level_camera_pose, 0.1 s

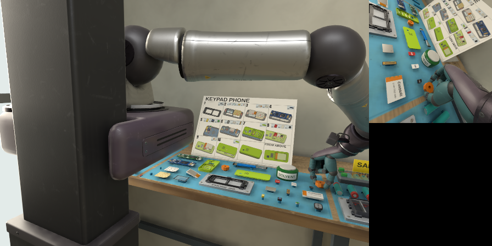R 438 307 704, 0 100 0, -34 0 94, 12, tips 15 28 124, 16 66 125, 6 44 63, -10 41 57, -22 41 52. Base. Camera 1130, 0 17 99, 100 -2 0
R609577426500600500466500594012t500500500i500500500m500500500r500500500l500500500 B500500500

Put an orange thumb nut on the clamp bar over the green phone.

R608568427500600500466500594000t502517495i502485496m500501499r499501499
